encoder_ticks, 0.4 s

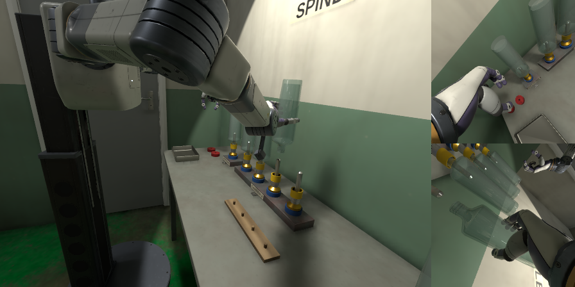R joints 85 50 -114 97 73 28 -81, 655 -116 1058, 96 29 0, -29 96 2, 65, tips 16 8 124, 22 92 128, 5 84 126, -13 86 122, -27 87 110. L joints 84 89 -89 134 58 -62 52, 440 340 1033, 0 0 -100, -100 0 0, 44, tips 16 -17 124, 24 -76 125, 6 -77 125, -10 -40 66, -21 -39 59. Torso joints 749. Base. Camera 304 -748 1166, 15 94 -30, 99 -15 4
3011,2622,755,3157,2882,2366,1128,65,16,8,124,22,92,128,5,84,126,-13,86,122,-27,87,110,3009,3064,1036,3570,2711,1346,2645,44,16,-17,124,24,-76,125,6,-77,125,-10,-40,66,-21,-39,59,749,0,0,2048

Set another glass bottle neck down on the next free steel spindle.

2985,2606,766,3144,2888,2352,1085,50,15,47,116,20,79,129,4,70,123,-12,83,122,-27,87,109,3009,3066,1036,3573,2710,1346,2645,44,15,-17,124,24,-76,125,6,-77,125,-10,-40,66,-21,-39,60,749,0,0,2048
